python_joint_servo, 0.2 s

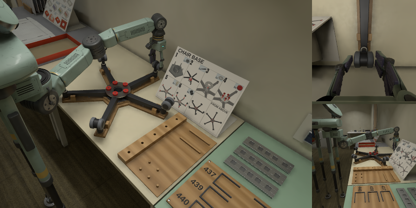R joints -22 103 86 44 83 101 158, 904 -5 119, 1 -1 -100, 1 100 -1, 61. Torso joints 532. Base. Camera 38 -827 828, 55 51 -66, 71 -70 6
arm.servo_j([-0.390, 1.803, 1.502, 0.766, 1.452, 1.769, 2.749])
arm.gripper.move(0.061)
torso.move(0.532)
base.move(0.000, 0.000, 0.000)

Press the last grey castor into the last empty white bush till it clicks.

arm.servo_j([-0.332, 1.864, 1.496, 0.645, 1.445, 1.832, 2.805])
arm.gripper.move(0.090)
